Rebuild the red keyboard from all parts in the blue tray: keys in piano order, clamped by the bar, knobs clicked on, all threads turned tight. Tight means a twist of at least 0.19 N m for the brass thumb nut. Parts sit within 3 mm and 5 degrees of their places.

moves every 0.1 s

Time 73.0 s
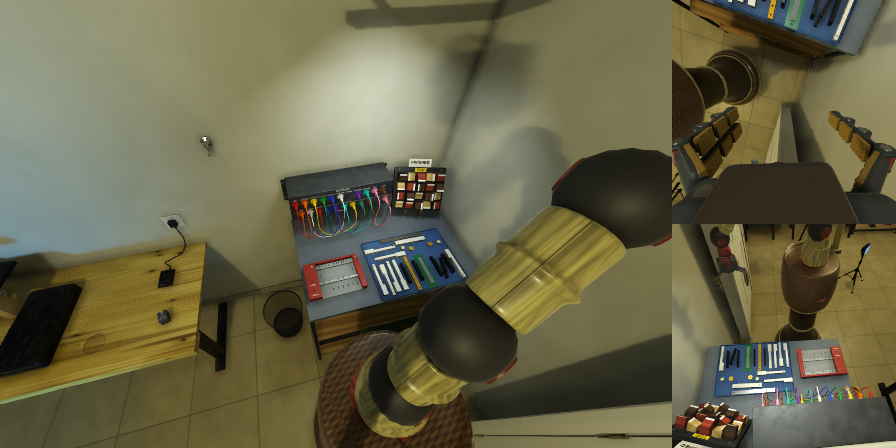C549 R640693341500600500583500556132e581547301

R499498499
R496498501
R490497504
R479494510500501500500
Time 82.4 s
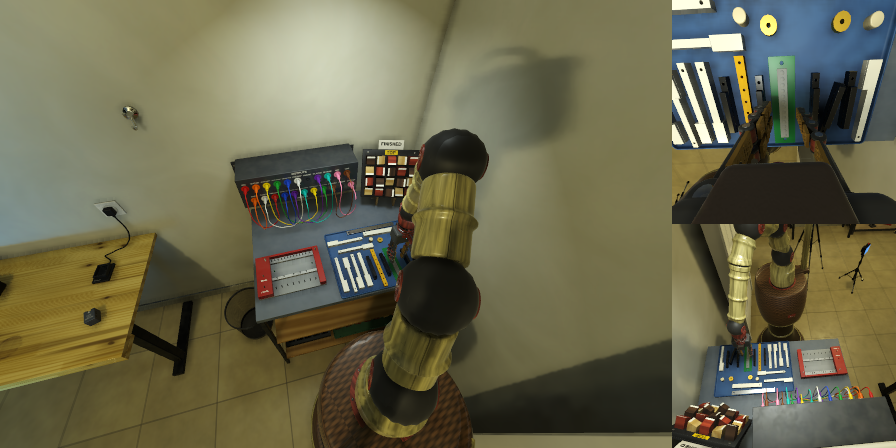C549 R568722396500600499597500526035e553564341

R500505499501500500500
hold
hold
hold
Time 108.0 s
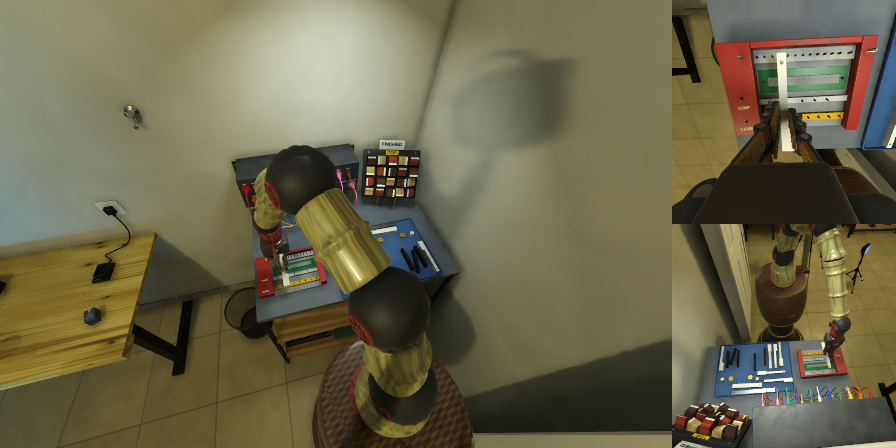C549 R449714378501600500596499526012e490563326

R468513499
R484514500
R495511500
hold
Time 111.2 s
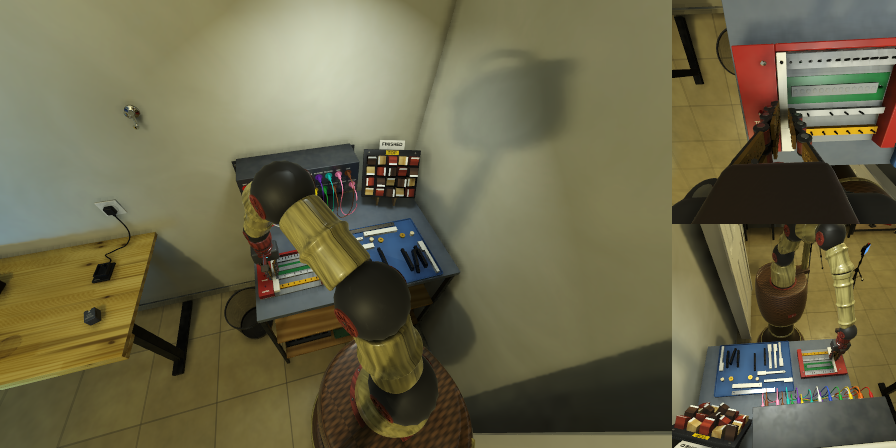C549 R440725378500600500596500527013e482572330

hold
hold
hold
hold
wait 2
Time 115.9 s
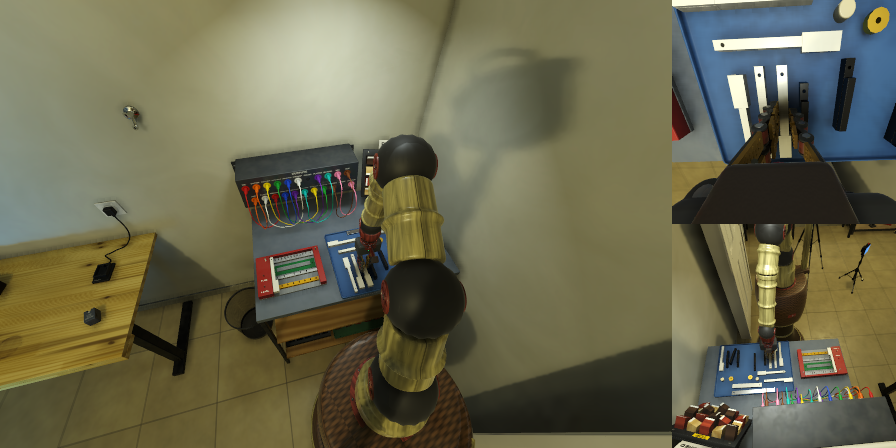C549 R534731390500600500597500526015e534567343

hold
hold
R500499499500500500495
hold
hold
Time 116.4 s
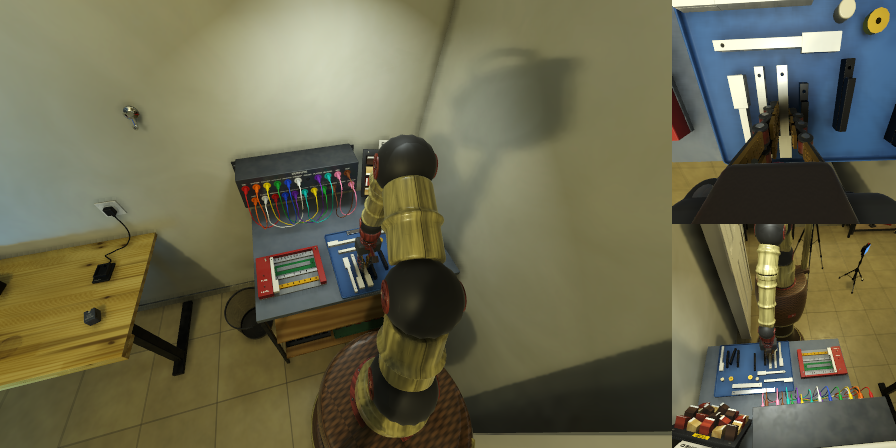C549 R534731390500600500597500526014e534567343

R500493499
R498486499
R492477499
R482472497
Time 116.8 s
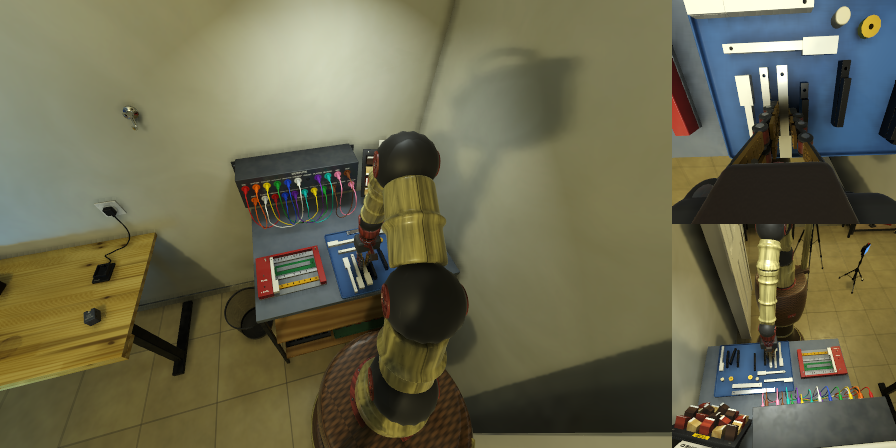C549 R532725390500600501597500526014e534564340

R465472495
R449477495
R438483494
R434487494
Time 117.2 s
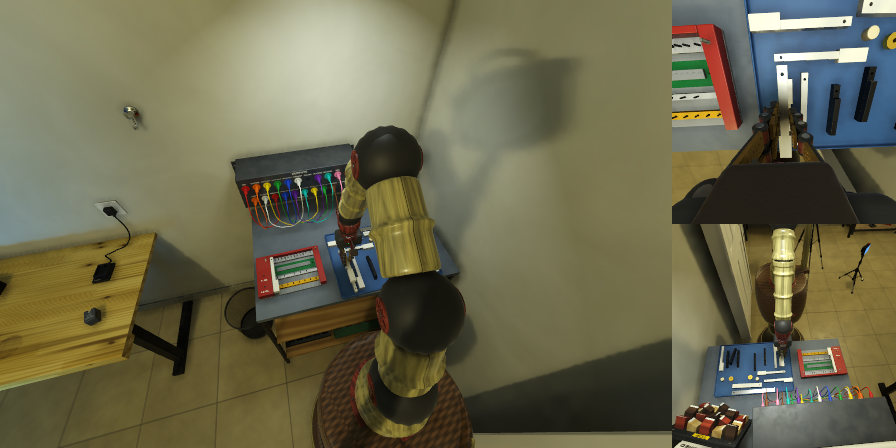C549 R512717389501600501597499526014e524559334

R432490494
R432492494
R431493494
R431493493
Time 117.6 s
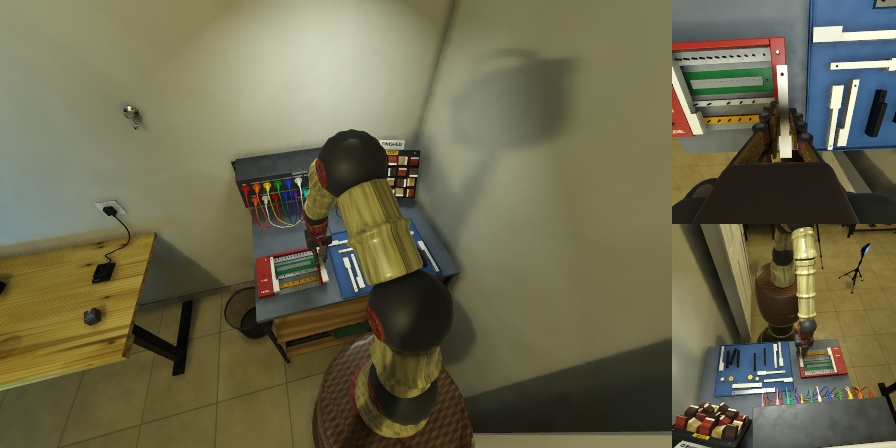C549 R485714387501600501597499526014e510558331

R431494494
R432497494
R434500495500499501500
R439504495
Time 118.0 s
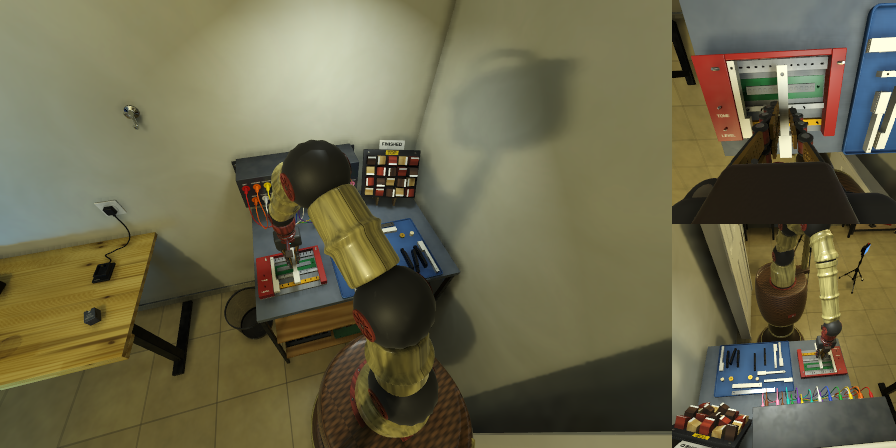C549 R459713385502600501596498527014e497562329

R451509495
R464513497
R481514498
R493512500
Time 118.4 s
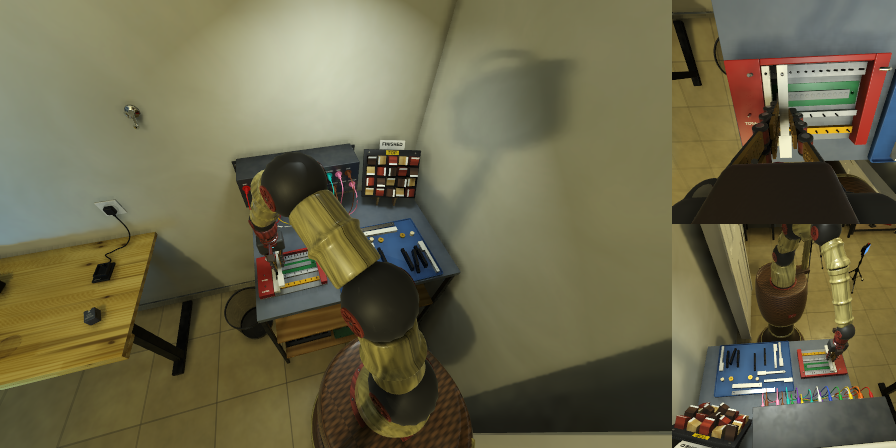C549 R446719383501600501596499527014e488568330

R500507499
R501502500500500501500
hold
R501498500
hold
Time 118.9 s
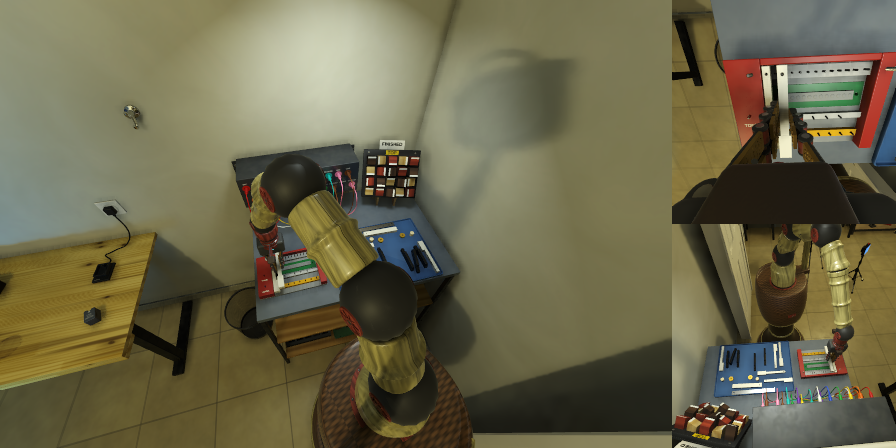C549 R445720383500600500596500527014e487569331

hold
hold
R503497500
hold
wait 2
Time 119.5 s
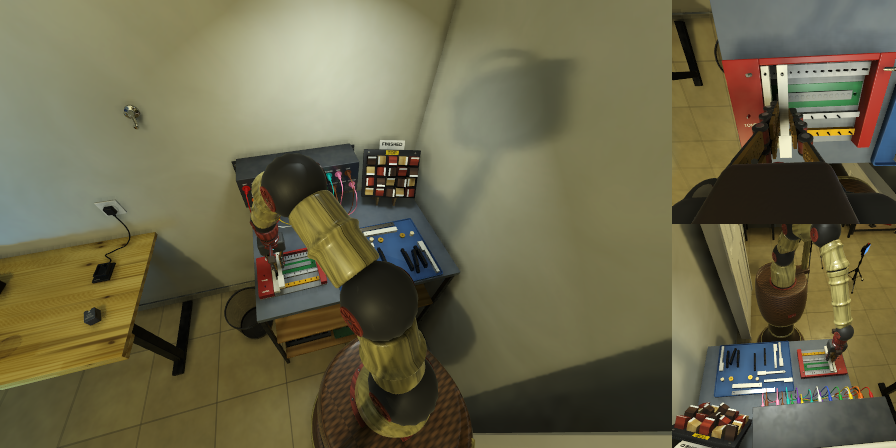C549 R446720383500600500596500527014e487569331

hold
R501499500
R501501500
R502503499
R502504499
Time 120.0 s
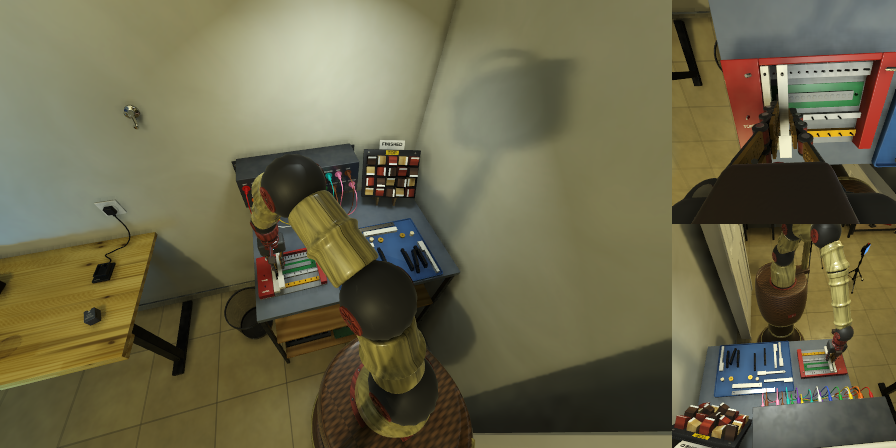C549 R446721383500600500596500527014e487569331

R501504499
R501504500
R501504500
R502504500
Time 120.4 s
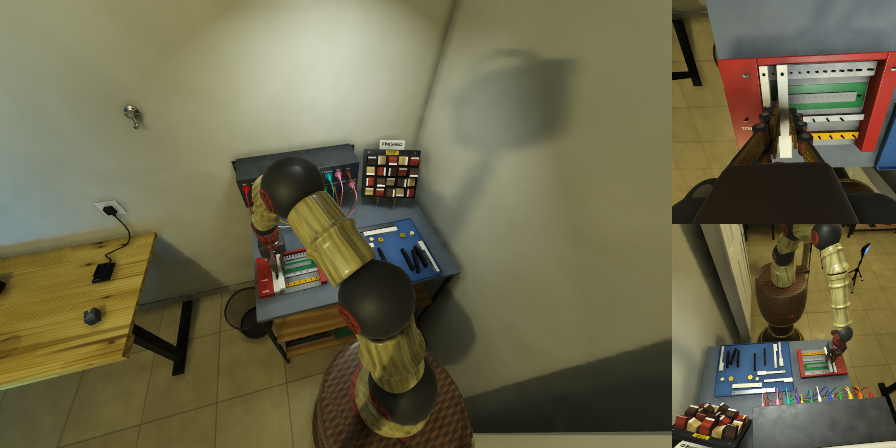C549 R446724383500600500596500527014e486571332

R502504500
R501504499
R501504499
R501504500
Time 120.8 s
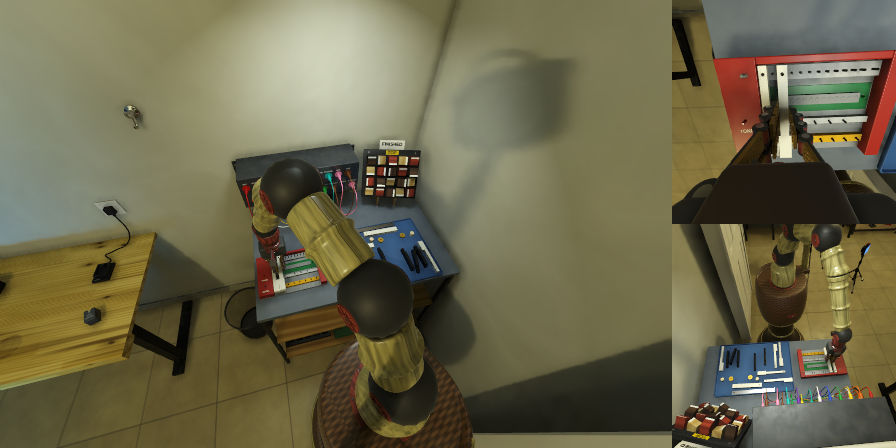C549 R446726383500600500596500527014e486572333

R501503500
hold
hold
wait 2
R502498500500500500510
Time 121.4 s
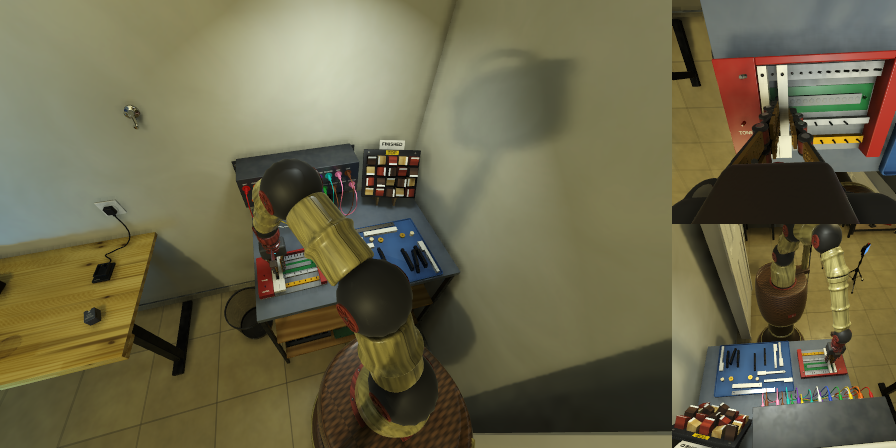C549 R446727383500600500596500527014e485573333

R502498500500500500504
hold
hold
hold
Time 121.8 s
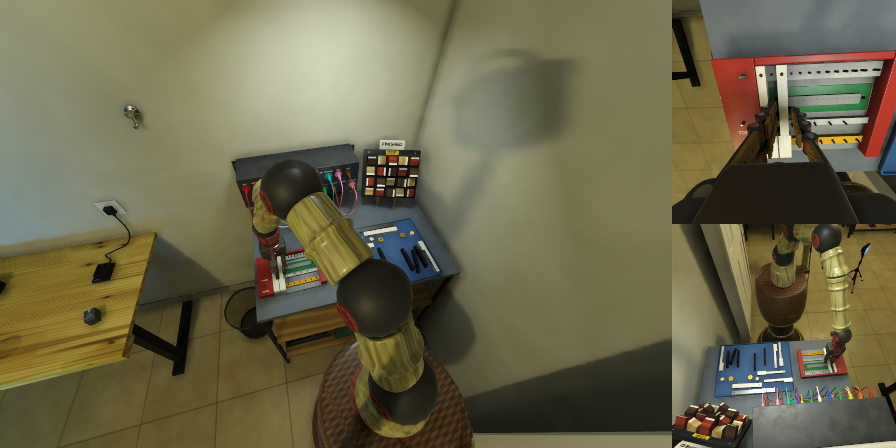C549 R446727383500600500596500527024e485573333

hold
hold
hold
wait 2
R501492499
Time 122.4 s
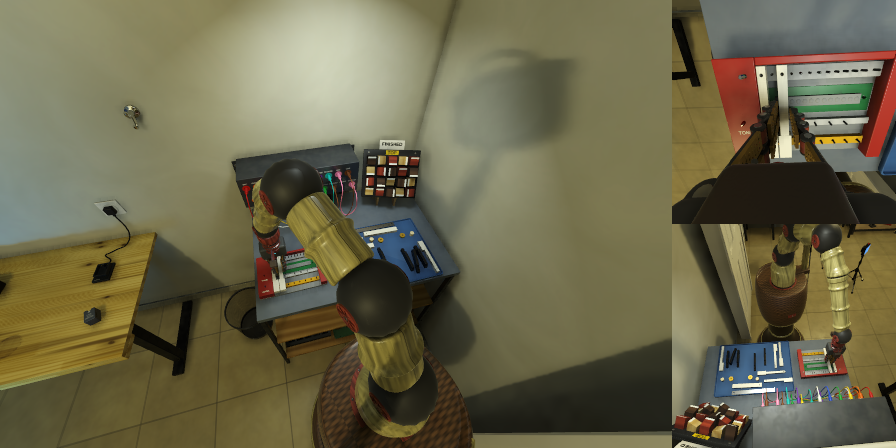C549 R446727383500600500596500527018e485573333

R502486500500499500503
R507479504500496500500
R516476508500491500500
R530477516500482500500
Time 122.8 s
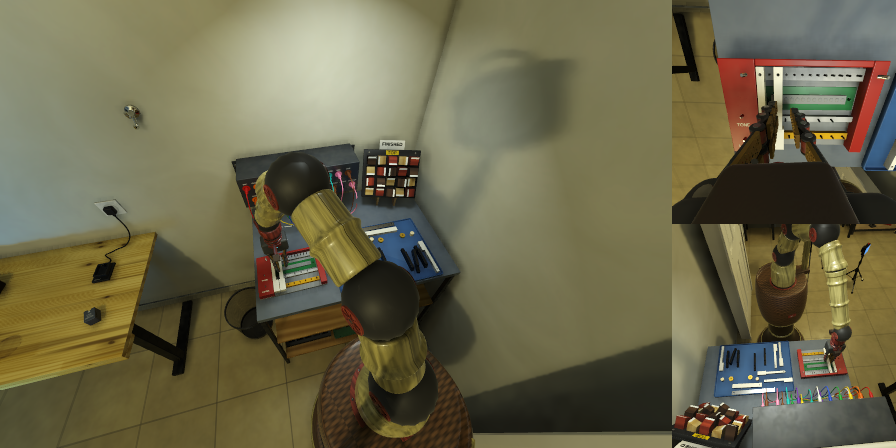C549 R449720385500600501595499532020e489569332

R542481523500475500500
R552487528500469500500
R556490531500466500500
R558494531500464500500
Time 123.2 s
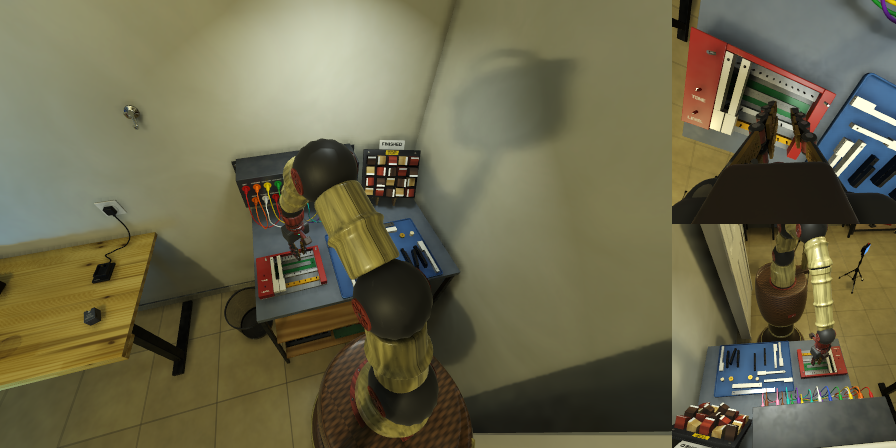C549 R469714397499600500571500571021e500565335

R558496532500464500500
R559497532500464499500
R559498532501465499500
R558500532501465499500
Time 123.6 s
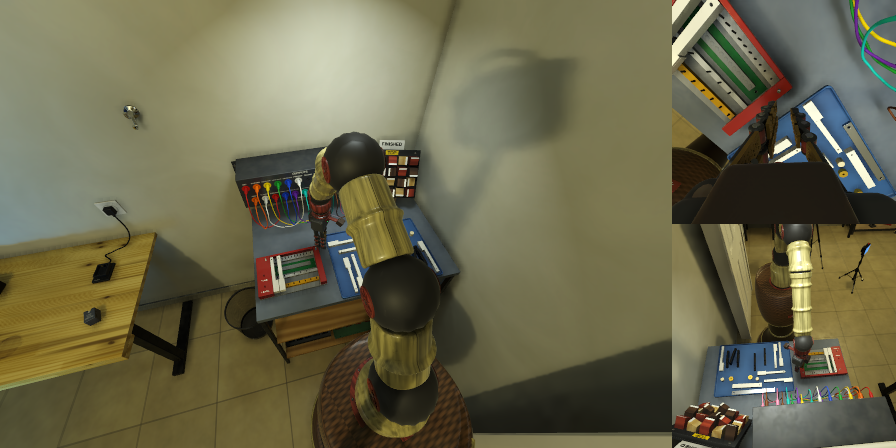C549 R489714408499600500535500594021e512565342

R557502531501465499500
R553505529501467499500
R546508525501470499500
R536511519501476499500
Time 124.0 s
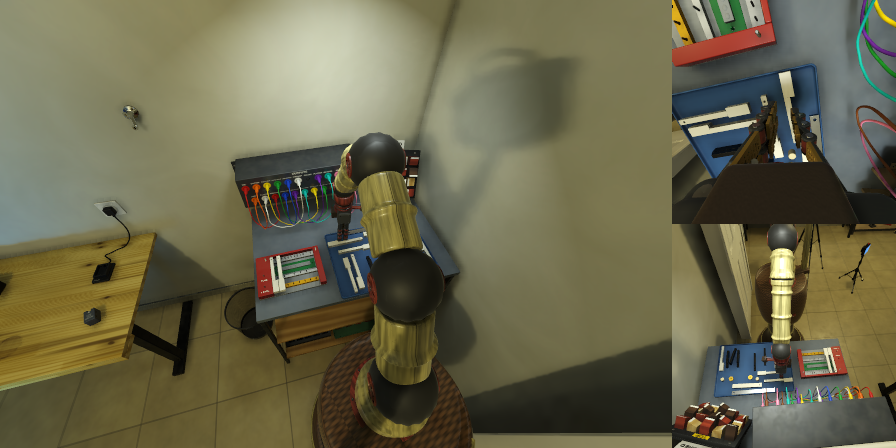C549 R512717421499600500486500599021e522570349

R526514514501483499500
R514514507501491499500
R505511502501496499500
R500505499
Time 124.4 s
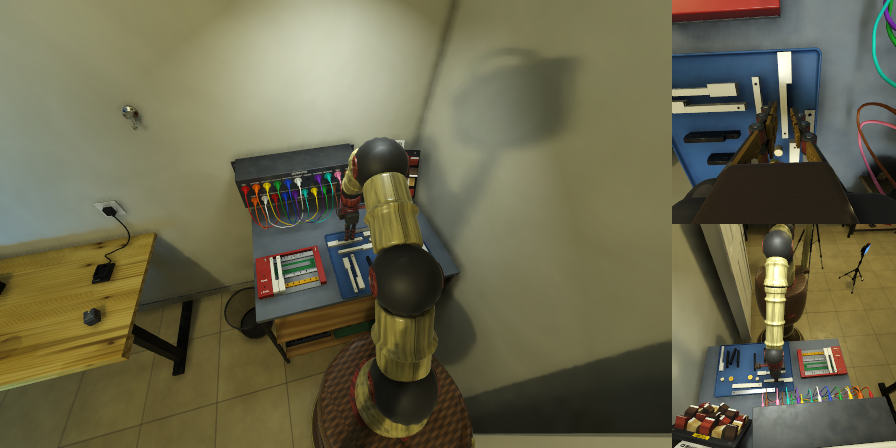C549 R517722424500600500474500597021e526575353

hold
R500498499
hold
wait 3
R498498498
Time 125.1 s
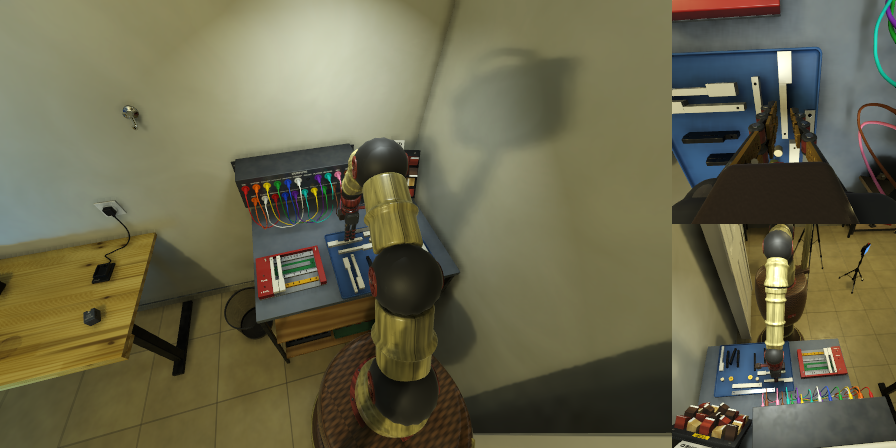C549 R518722424500600500474500597021e526575353

hold
R498498498
hold
hold
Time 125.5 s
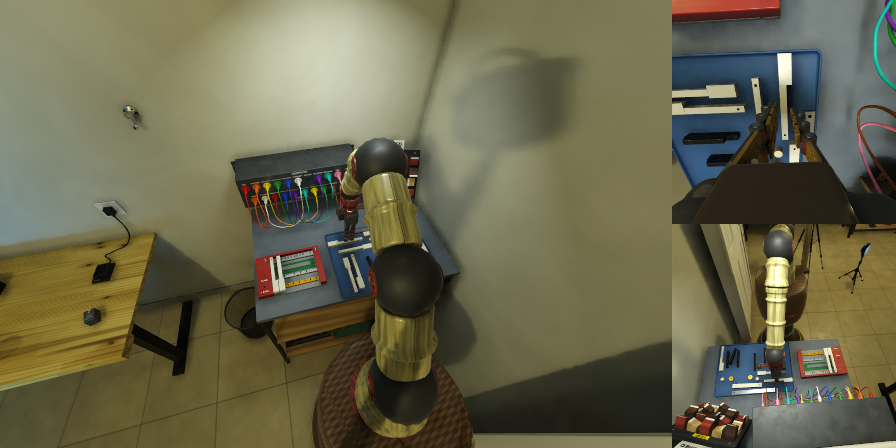C549 R517722424500600500474500597021e525575353

hold
R501503498
R501508498
R501515498
R501516500500500500500
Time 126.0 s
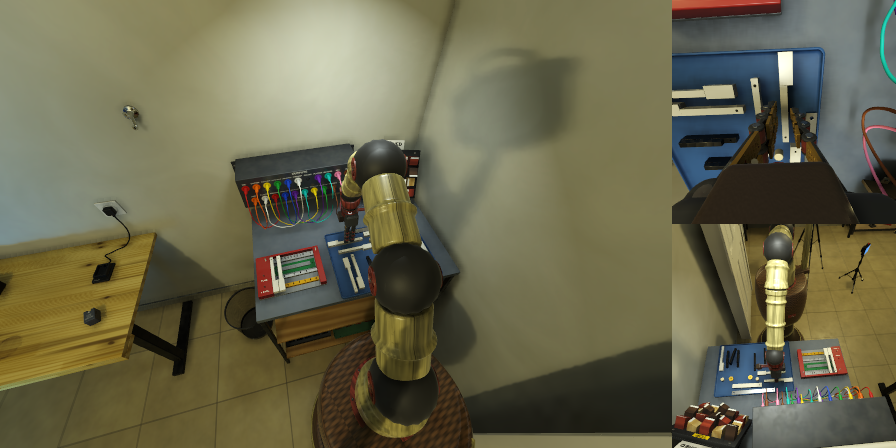C549 R517726424500600500474500597021e525577354

R500514499
R500507500500500500488
R500503498
R500500498
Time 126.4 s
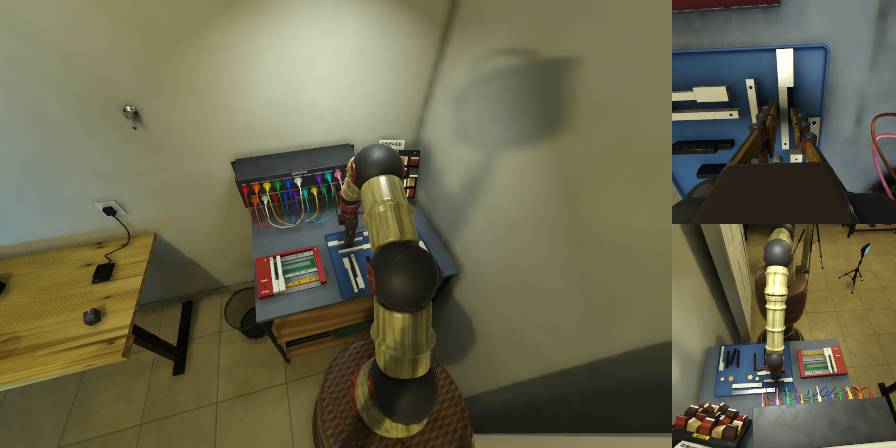C549 R518731424500600500474500597021e525580356

hold
hold
hold
hold
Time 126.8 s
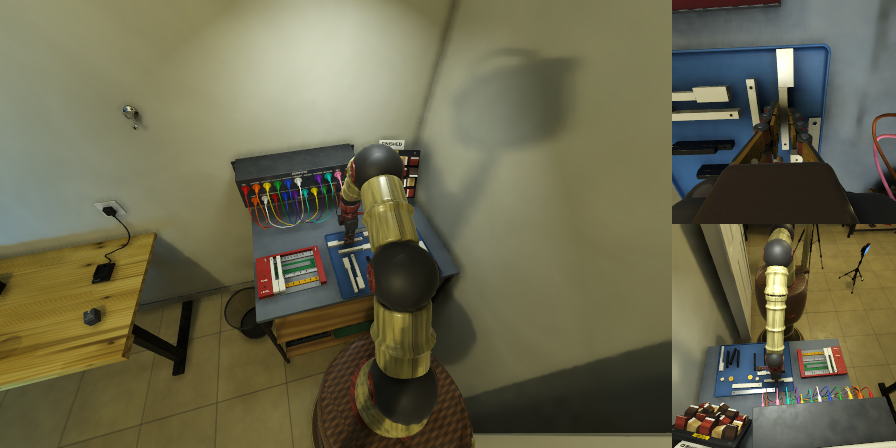C549 R517731424500600500474500597012e525580356

R500498499500500500496
hold
hold
R500493499
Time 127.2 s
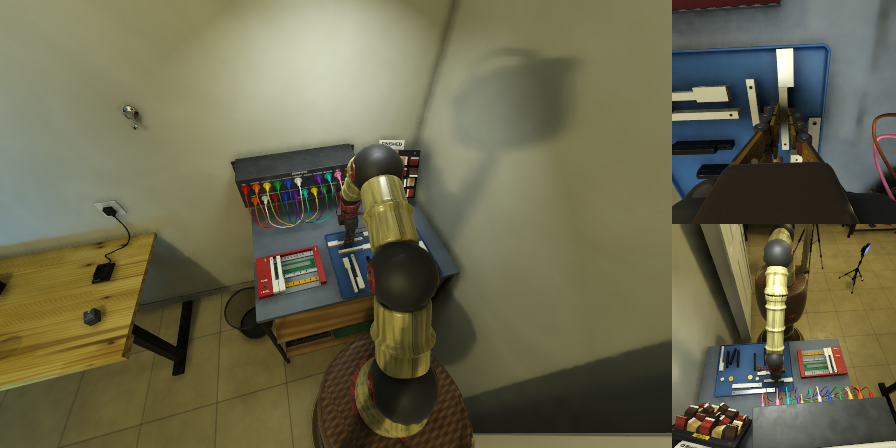C549 R518731424500600500474500597012e525581356

R499487498
R497477497501498500500
R492473494500495500500
R481471489500487500500
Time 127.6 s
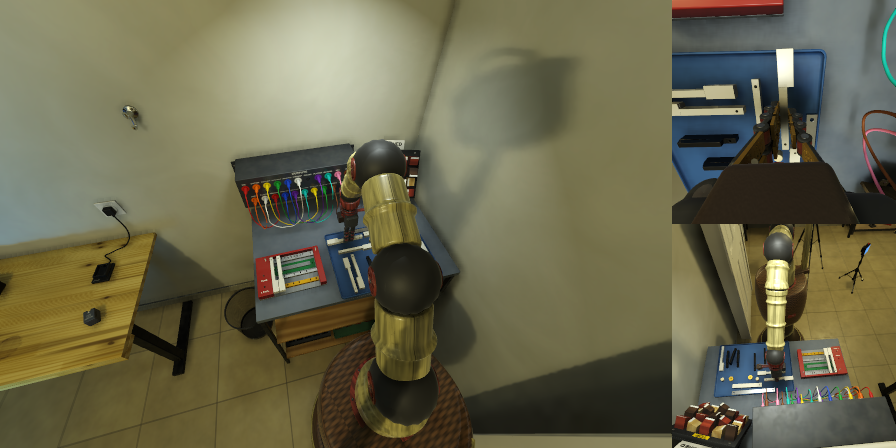C549 R516724423500600501471500596012e525575353

R469476481499478500500
R457481474500469500500
R449485469500465500500
R445488467500463500500
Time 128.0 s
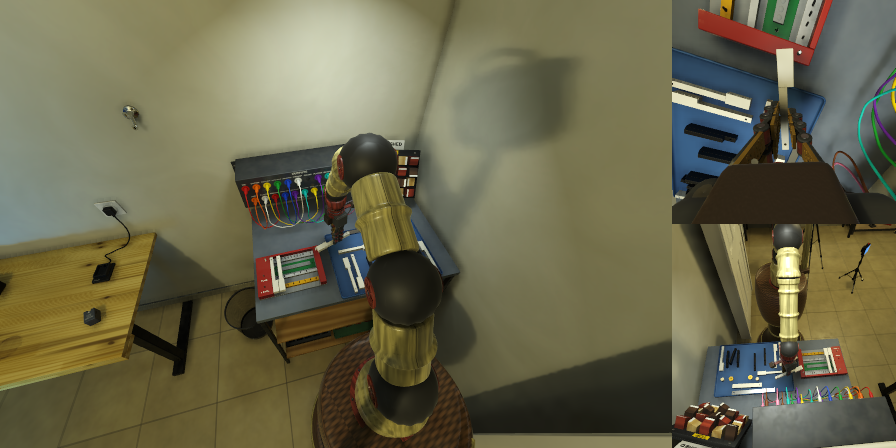C549 R501716414501600501438500578012e517568345

R445490466499462500500
R445493466499462501500
R445494466499462501500
R444496466500462501500
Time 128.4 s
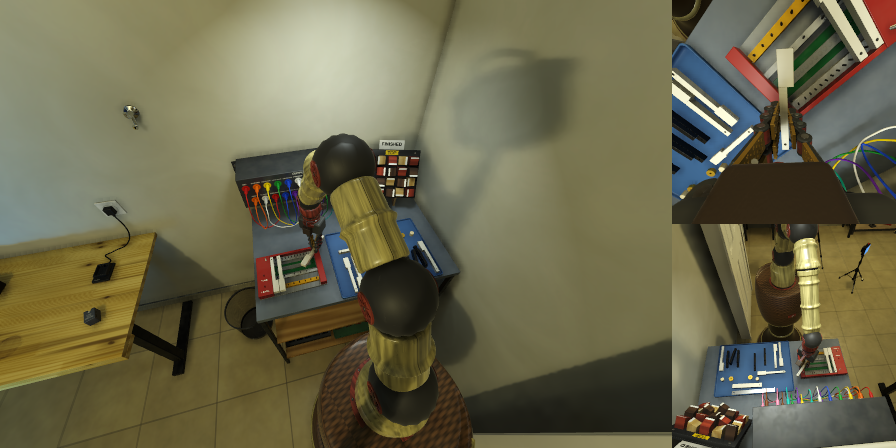C549 R479713401501600500407501536012e506564338

R445498467500463501500
R450501470500466501500
R457505474499470501500
R467510480499476501500
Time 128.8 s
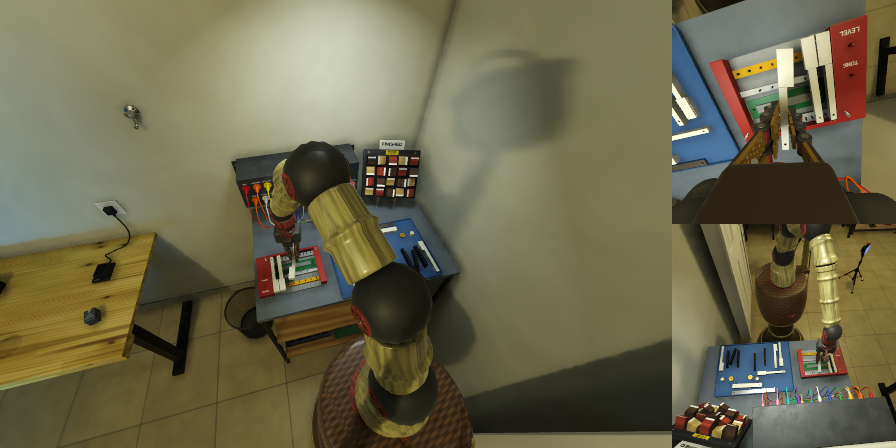C549 R459714390501600501401501489012e496564332

R477514485499483501500
R488514492500491501500
R496511497
R500505500
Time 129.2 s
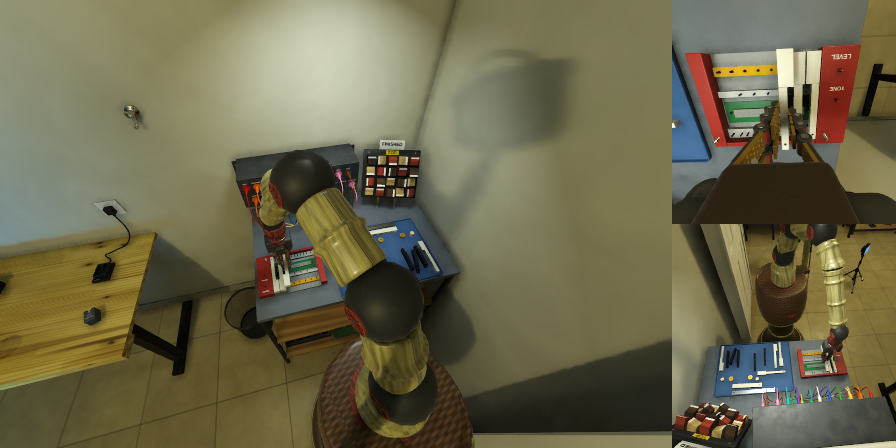C549 R452719385501600500404501473012e491568332

hold
R501498499500500500500
hold
hold
